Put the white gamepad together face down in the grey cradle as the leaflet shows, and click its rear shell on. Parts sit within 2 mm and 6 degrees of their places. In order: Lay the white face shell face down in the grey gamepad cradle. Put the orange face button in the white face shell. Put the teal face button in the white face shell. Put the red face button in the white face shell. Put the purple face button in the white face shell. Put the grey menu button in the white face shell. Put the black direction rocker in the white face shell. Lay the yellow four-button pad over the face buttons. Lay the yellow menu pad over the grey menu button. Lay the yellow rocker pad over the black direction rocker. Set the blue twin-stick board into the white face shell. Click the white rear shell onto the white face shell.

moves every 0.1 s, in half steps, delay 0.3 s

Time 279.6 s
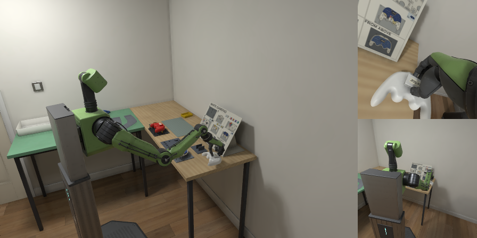C523 R553706584500600500599500514027t515524624i524565626m506567624r490542557e470685546

R508480431500526500500
R507484444498522501500
R505488457498516501500
R504490471500510500500
R502494482500506500500
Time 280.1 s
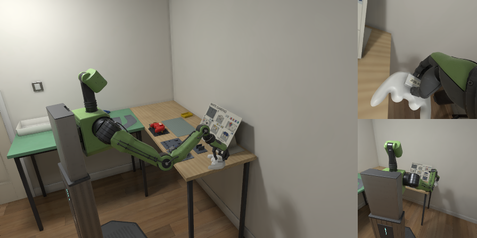C523 R556700562500600501599500486027t515524624i524565626m506567624r490543556e473684532

hold
hold
hold
B498500503
B493500513
R497498499500500500500 B486500527
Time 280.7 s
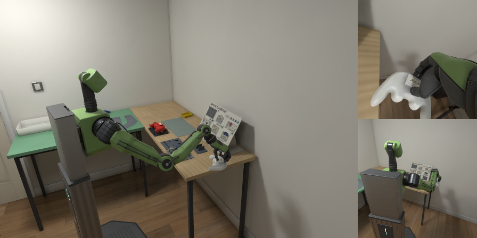C523 R557699557500600501598500479027t515524624i524565626m506567624r490543556e474683529

R496498501 B480499540
B474499551
R497498503 B469498560
B465498566
B463498570
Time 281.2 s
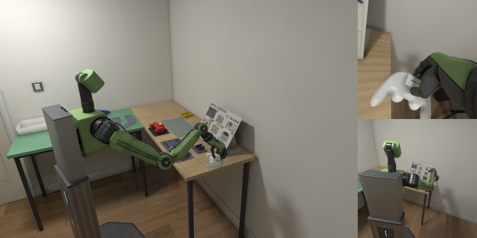C523 R551699568500600501599500486027t515524624i524565626m506567624r490543556e471683534

B463498571
B464498572
R501500502 B466498567
B470498559
B475499548
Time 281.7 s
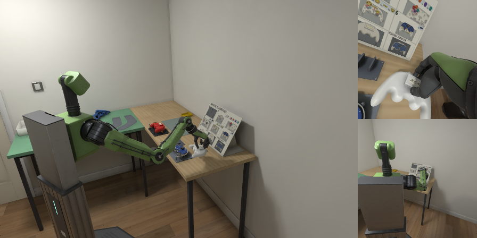C523 R527699601500600501599500512027t515524624i524565626m506567624r490543556e458683548

B481499536
R502502499 B488499524
B495499511
R503502501
R503500501
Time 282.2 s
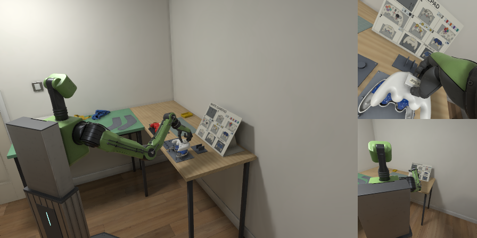C523 R501698623500600501595500532027t515524624i524565626m506567624r490543556e445683556

hold
hold
hold
hold
hold
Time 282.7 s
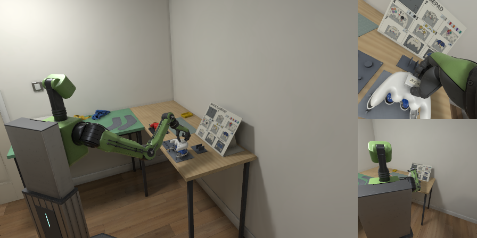C523 R499699624500600500594500534027t515524624i524565626m506567624r490543556e444683557

hold
R499510503500498500500
R495522504
R495532504500496500500
R496536506501494497500
R495532504
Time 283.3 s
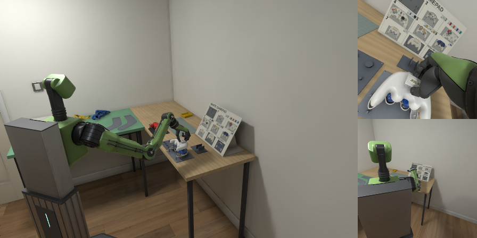C523 R499699625500600500594500534027t515524624i524565626m506567624r490543556e444683557

R497522503
R500516500
R500512500
R500510500
R498508501
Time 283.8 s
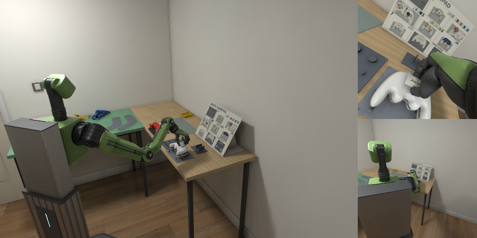C523 R498708626501600501593499537027t515524624i524565626m506567624r490543556e442686555

hold
hold
R500500500
R500506500
R500512500
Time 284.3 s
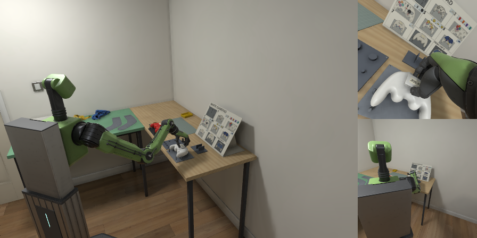C523 R498710626500600501593499537027t515524624i524565626m506567624r490543556e441687555

R500516500
R500522500498498501500
R500528500
R502534499
R501538497t502521494i499487496
R501542497
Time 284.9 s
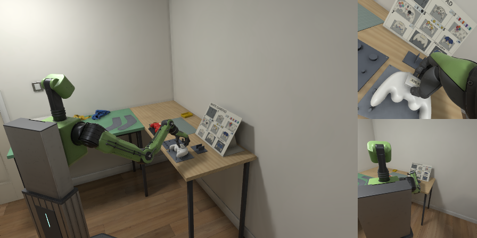C523 R498711626501600502592498538027t515525624i523566626m506567624r490543556e441687554

R501544497
R501544497
R501546497
hold
R502548495
